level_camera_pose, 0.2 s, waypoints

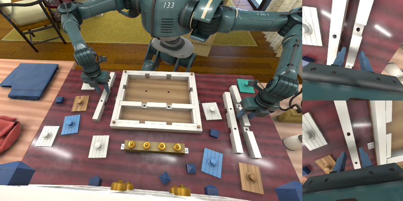R -254 545 414, 0 100 1, 99 0 -13, 38. L 415 564 273, 0 100 0, 100 0 -7, 38. Base. Camera 599, -2 84 54, 100 2 0
R436636353500600501599500487038 L604641318500600500600500493038 B500500500

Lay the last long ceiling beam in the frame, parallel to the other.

R437636353 L604644318500600500600500493000
